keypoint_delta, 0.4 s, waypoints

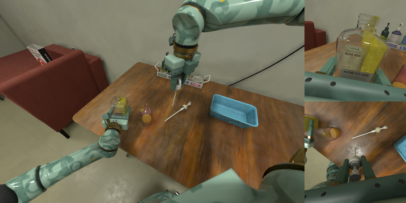R 97 276 334, 0 100 -1, 86 0 51, 30. L -166 462 370, 2 13 99, 100 9 -3, 72. Base. Head -20 48. Camera 555, 0 74 67, 100 0 0

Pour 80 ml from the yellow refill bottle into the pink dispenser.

R465500505505500503495500497 L496512502524496504460504496 B500500500 E501500
